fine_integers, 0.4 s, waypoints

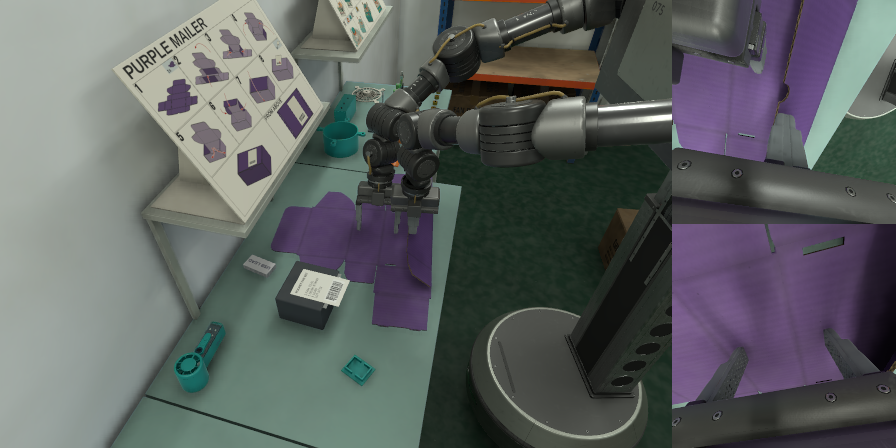R 614 -104 17, 6 34 -94, -99 16 0, 90. L 529 -39 71, -1 -1 -100, -99 16 1, 0. Base. Camera 670 771 841, 5 -73 -68, -100 -1 -5
61402,-10419,1745,-18489,21744,3267,8969,52939,-3863,7054,20258,-23810,4,0,0,0,0

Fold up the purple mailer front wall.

61232,-10329,522,-18565,21725,3258,8984,56290,-3733,7509,19688,-23054,1321,28,8,0,-2
